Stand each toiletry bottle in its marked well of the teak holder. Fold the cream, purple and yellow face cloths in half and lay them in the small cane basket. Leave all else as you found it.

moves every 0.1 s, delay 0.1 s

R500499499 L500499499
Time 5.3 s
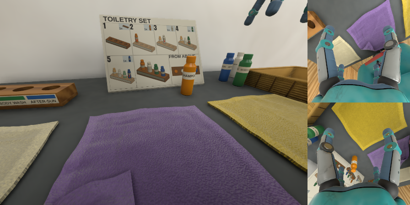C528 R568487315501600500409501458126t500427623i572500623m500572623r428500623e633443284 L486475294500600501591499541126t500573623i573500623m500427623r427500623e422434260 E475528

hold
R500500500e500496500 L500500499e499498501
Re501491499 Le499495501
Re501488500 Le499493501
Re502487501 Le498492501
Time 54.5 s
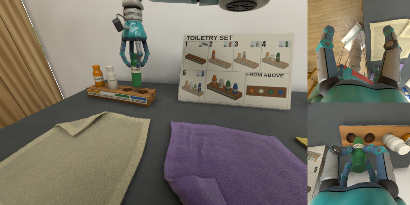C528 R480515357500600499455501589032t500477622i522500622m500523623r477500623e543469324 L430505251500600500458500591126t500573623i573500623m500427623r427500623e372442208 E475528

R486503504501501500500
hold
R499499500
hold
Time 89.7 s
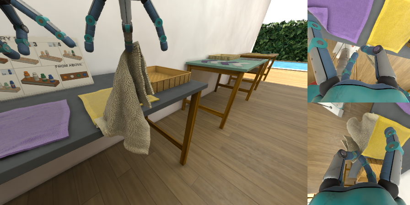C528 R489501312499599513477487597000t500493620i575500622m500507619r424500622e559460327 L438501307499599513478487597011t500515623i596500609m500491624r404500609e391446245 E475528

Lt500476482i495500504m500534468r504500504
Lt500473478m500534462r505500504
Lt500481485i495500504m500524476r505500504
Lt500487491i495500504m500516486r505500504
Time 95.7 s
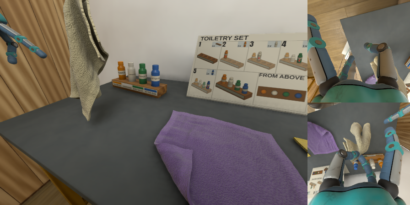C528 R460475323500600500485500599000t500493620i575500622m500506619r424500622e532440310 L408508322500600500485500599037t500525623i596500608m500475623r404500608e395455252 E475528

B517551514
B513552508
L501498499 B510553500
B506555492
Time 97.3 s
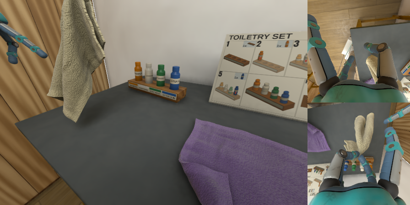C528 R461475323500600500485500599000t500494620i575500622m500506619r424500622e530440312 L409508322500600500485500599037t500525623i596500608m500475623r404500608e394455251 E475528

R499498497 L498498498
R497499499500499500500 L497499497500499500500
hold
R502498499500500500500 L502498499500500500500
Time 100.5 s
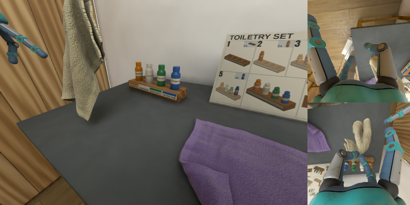C528 R461475323500600500485500599000t500494620i575500622m500506619r424500622e530440312 L408508322500600500485500599037t500525623i596500608m500475623r404500608e394455251 E475528

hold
R500499499500503500500
R499499499500507500500
R497499500500511500500
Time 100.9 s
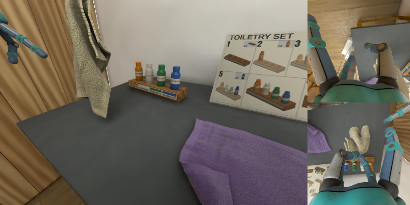C528 R460475323500600500490500600000t500494620i575500622m500506619r424500622e530440311 L408508322500600500485500599037t500525623i596500608m500475623r404500608e394455251 E475528

R496499500500515500500
R496500500500517500500
R497500500500517499500
R497499500500517499500
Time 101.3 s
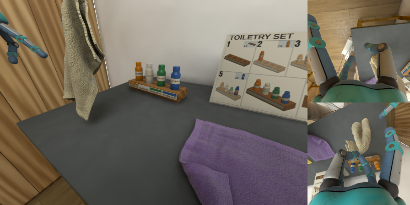C528 R459476324500600500514500599000t500494620i575500622m500506619r424500622e528441310 L408508322500600500485500599037t500525623i596500608m500475623r404500608e394455251 E475528

R496499500500517500500
R496499500500517500500
R497499501500518500500
R496499500500518500500
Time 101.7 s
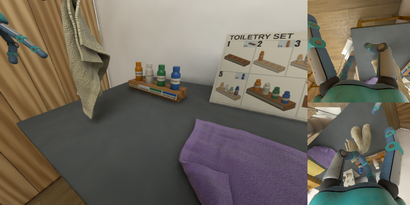C528 R457476324500600500536500593000t500494620i575500622m500506619r424500622e526441309 L408508322500600500485500599037t500525623i596500608m500475623r404500608e394455251 E475528

R496500500500517500500
R496500500500517500500
R497499500500517499500
R497499500499516499500
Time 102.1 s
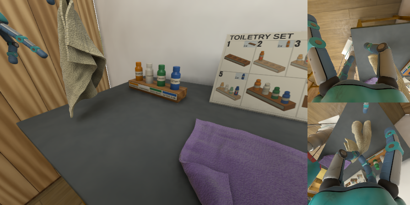C528 R455476325500600500562500578000t500494620i575500622m500506619r424500622e523441307 L408508322500600500485500599037t500525623i596500608m500475623r404500608e394455251 E475528

R496499500499515500500e495498495
R497499500500512500500
R499498500501508500500
R500499499500504500500
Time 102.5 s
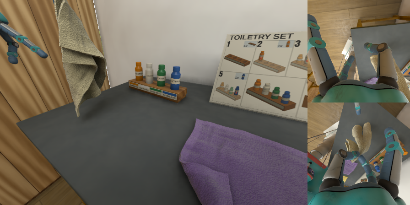C528 R454476325500600500575500566000t500494620i575500622m500506619r424500622e522440306 L408508322500600500485500599037t500525623i596500608m500475623r404500608e394455251 E475528

hold
hold
hold
hold
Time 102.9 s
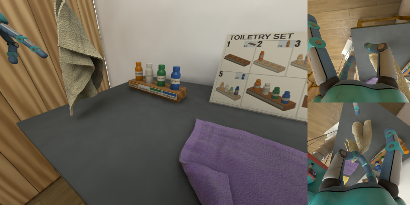C528 R454477325500600500576500565000t500494620i575500622m500506619r424500622e522440306 L408508322500600500485500599037t500525623i596500608m500475623r404500608e394455251 E475528

hold
hold
hold
hold
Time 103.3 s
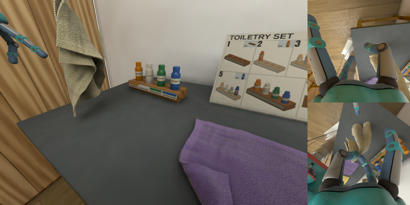C528 R454477325500600500576500565000t500493620i575500622m500506619r424500622e522440306 L408508322500600500485500599037t500525623i596500608m500475623r404500608e394455251 E475528

hold
hold
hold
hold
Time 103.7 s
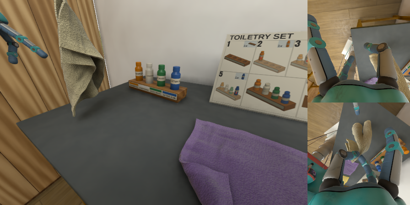C528 R454477325500600500576500565000t500494620i575500622m500506619r424500622e522440306 L408508322500600500485500599037t500525623i596500608m500475623r404500608e394455251 E475528

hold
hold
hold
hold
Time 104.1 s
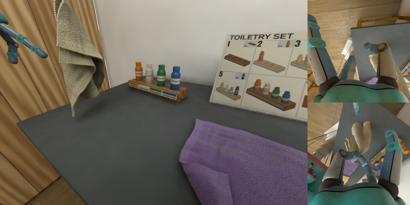C528 R454477325500600500576500565000t500493620i575500622m500506619r424500622e522440306 L408508322500600500485500599037t500525623i596500608m500475623r404500608e394455251 E475528

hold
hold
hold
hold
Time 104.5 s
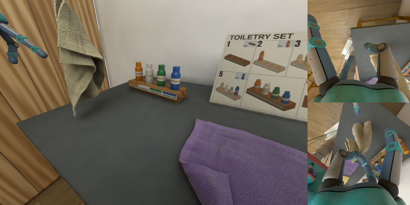C528 R454477325500600500576500565000t500494620i575500622m500506619r424500622e522440306 L408508322500600500485500599037t500525623i596500608m500475623r404500608e394455251 E475528

R503508499 L504504504500502500500
R507519499 L509509509500503500500
R515525501500501500500 L513509508
R521525500 L515505504
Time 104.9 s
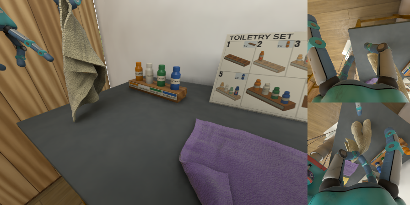C528 R457484325500600500576500565000t500494620i575500622m500506619r424500622e527443311 L411511325500600499488501599037t500525623i596500608m500475623r404500608e397457254 E475528

R523525498 L517504500
R523525499 L519505499
R524526500e527509515 L520507499
R524526500501500500500e527508513 L520508499
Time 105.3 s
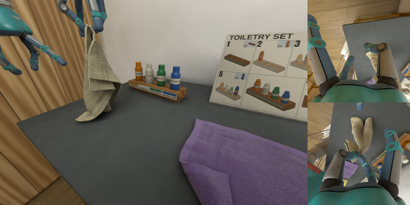C528 R467496325500600500576501565000t500494620i575500622m500506619r424500622e540448319 L419514325500600500488500599037t500525623i596500608m500475623r404500608e399458256 E475528

R524526499e525511512 L520508499
R524526499e524510510 L519509499
R524526500e523511509 L519510499
R524526500 L520510499
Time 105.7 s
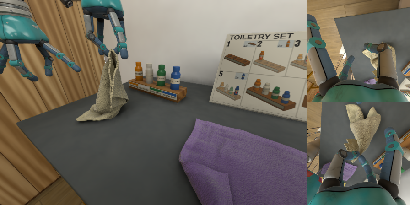C528 R477508325500600500576500565000t500494620i575500622m500506619r424500622e551452324 L427518325500600499488501599037t500525623i596500608m500475623r404500608e402460258 E475528

R524526499500501500500 L521510499
R524527499 L521511499
R523526500 L520511500
R524526500500500499500 L520511500
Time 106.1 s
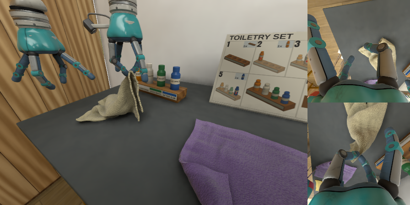C528 R488521325499600500576501565000t500494620i575500622m500506619r424500622e561459327 L436524325500600499487501599037t500525623i596500608m500475623r404500608e405463260 E475528

R524526500 L521511499
R524527499 L521511499
R524527499 L521511499
R524525500 L520511499501500500500
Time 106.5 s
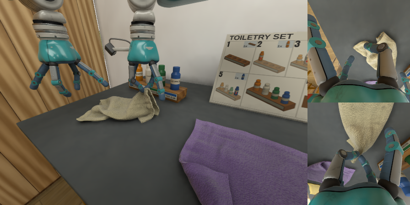C528 R498533325500600499576500565000t500494620i575500622m500506619r424500622e570464328 L445529325500600499487501599037t500525623i596500608m500475623r404500608e410465263 E475528

R520521500501500500500e516507500 L517509499
R515516499e511504499 L513506499
R508508499 L508502500
R503501500
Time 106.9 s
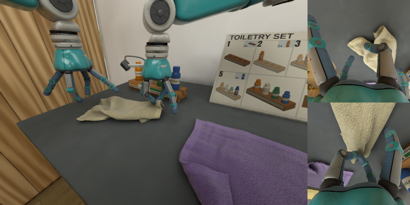C528 R505541325500600500576500565000t500494620i575500622m500506619r424500622e575468327 L451534326500600500487500599037t500525623i596500608m500475623r404500608e414468264 E475528

hold
R500499500 L499499499
hold
hold
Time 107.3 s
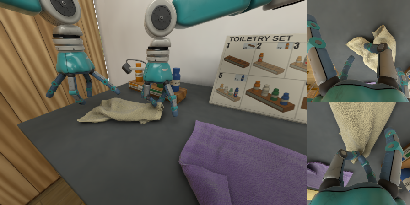C528 R505542326500600500576500565000t500494620i575500622m500506619r424500622e575468328 L451534325500600500488500599037t500525623i596500608m500475623r404500608e413468264 E475528

hold
hold
hold
L500498499
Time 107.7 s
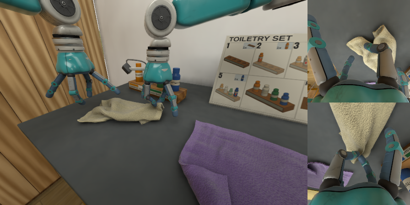C528 R505542326500600500576500565000t500494620i575500622m500506619r424500622e575468328 L451534325500600500488500599037t500525623i596500608m500475623r404500608e413468264 E475528

hold
hold
L503508497t500502500m500498500
L506517494
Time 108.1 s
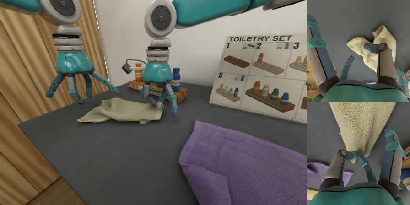C528 R505542326500600500576500565000t500494620i575500622m500506619r424500622e575468328 L451536325500600500487500599037t500525623i596500608m500475623r404500608e413469264 E475528

L506522494
L504522496
L503520497
L501517498
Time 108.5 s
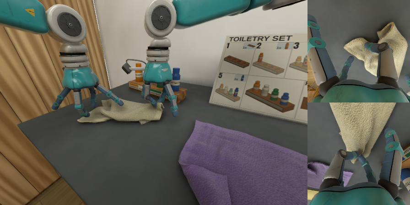C528 R505542325500600500576500565000t500494620i575500622m500506619r424500622e575468328 L453546323500600500488500599040t500527623i596500608m500473623r404500608e414474264 E475528

L500512499
L500509499
L500505499
Lm500501500
